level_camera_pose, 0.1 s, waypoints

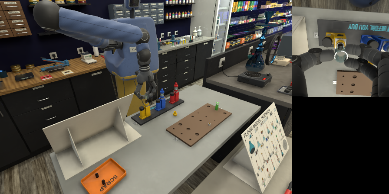R -24 483 887, 0 100 0, 78 0 63, 18, tips 0 -22 158, 15 18 160, -15 19 159. Base. Camera 640, -3 48 88, 100 5 0
R494621472500600500578500563018t500500500i500500500m500500500 B500500500

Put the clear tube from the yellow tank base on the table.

R504621464500600501577500564016t500502499i500498499m500499499
